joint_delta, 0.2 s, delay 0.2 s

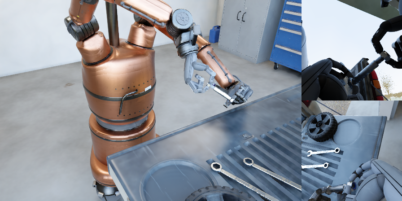R joints 0 48 27 88 92 -47 18, 657 -46 983, 79 43 -44, -1 -71 -71, 6, tips 15 25 90, 15 50 92, 5 38 53, -8 35 47. L joints -6 93 -34 35 -32 -79 78, 718 -24 954, 31 -95 -10, -52 -8 -85, 7, tips 14 -25 90, 16 -51 91, 5 -38 52, -8 -36 47. Torso joints 69. Camera 1070 -562 1326, -69 50 -52, 59 81 -1

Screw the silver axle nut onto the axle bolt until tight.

R627557658361864472476494t500506497i501494497m500500501r500501499 L499499500502500500500493t502492497i501508496m500500500r500500500
